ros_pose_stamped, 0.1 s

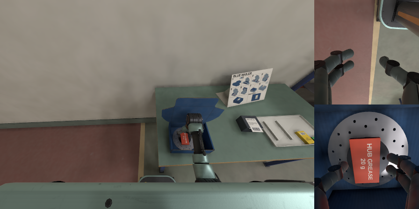R 423 -205 855, 0 -1 -100, 0 -100 1, 67, tips 0 -42 145, 12 43 146, -12 43 146. L -144 286 701, -24 0 -97, 0 -100 0, 44, tips 0 31 145, 12 -30 147, -12 -30 147. Base. Head 0 52. Camera 126 0 1596, 62 0 -78, 0 -100 0
right_pose: {position: {x: 0.4232, y: -0.2051, z: 0.8550}, orientation: {x: 1.000, y: -0.002, z: 0.000, w: 0.003}}
right_gripper: {position: 0.0673}
right_thumb: {thumb_x: 0.0000, thumb_y: -0.0417, thumb_z: 0.1455}
right_index: {index_x: 0.0115, index_y: 0.0428, index_z: 0.1464}
right_middle: {middle_x: -0.0115, middle_y: 0.0426, middle_z: 0.1463}
left_pose: {position: {x: -0.1443, y: 0.2857, z: 0.7012}, orientation: {x: -0.993, y: -0.001, z: 0.121, w: 0.001}}
left_gripper: {position: 0.0443}
left_thumb: {thumb_x: 0.0000, thumb_y: 0.0313, thumb_z: 0.1454}
left_index: {index_x: 0.0115, index_y: -0.0301, index_z: 0.1465}
left_middle: {middle_x: -0.0115, middle_y: -0.0302, middle_z: 0.1469}
base: {forward: 0.0000, left: 0.0000, turn_left: 0.000}
head: {pan: 0.000, tilt: 0.900}

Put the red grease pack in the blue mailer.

right_pose: {position: {x: 0.4199, y: -0.2218, z: 0.9044}, orientation: {x: 1.000, y: 0.001, z: 0.001, w: -0.001}}
right_gripper: {position: 0.0653}
right_thumb: {thumb_x: 0.0000, thumb_y: -0.0423, thumb_z: 0.1455}
right_index: {index_x: 0.0115, index_y: 0.0407, index_z: 0.1464}
right_middle: {middle_x: -0.0115, middle_y: 0.0405, middle_z: 0.1463}
left_pose: {position: {x: -0.1444, y: 0.2860, z: 0.7010}, orientation: {x: -0.993, y: -0.001, z: 0.121, w: 0.002}}
left_gripper: {position: 0.0445}
left_thumb: {thumb_x: 0.0000, thumb_y: 0.0314, thumb_z: 0.1453}
left_index: {index_x: 0.0115, index_y: -0.0302, index_z: 0.1465}
left_middle: {middle_x: -0.0115, middle_y: -0.0295, middle_z: 0.1468}
base: {forward: 0.0000, left: -0.0002, turn_left: 0.000}
head: {pan: -0.002, tilt: 0.899}
